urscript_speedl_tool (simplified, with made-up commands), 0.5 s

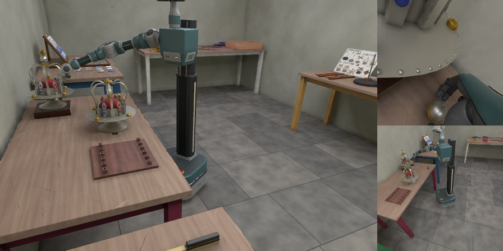R -896 550 1649, -1 100 1, -79 0 -61, 49, tips 15 15 124, 23 79 125, 6 79 125, -10 40 66, -22 39 60. Base. Camera 1308, 1 40 92, 100 -3 0

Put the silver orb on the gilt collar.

speedl(in_tool([0.002, 0.000, -0.003, 0.00, 0.00, 0.00]), a=5)
rq_move(129)
set_thumb([0.000, 0.004, 0.000])
set_index([0.000, -0.005, 0.000])
set_middle([0.000, -0.005, 0.000])
set_ring([0.000, 0.000, 0.000])
set_little([0.000, 0.000, 0.000])
set_base([0.000, 0.000, 0.000])
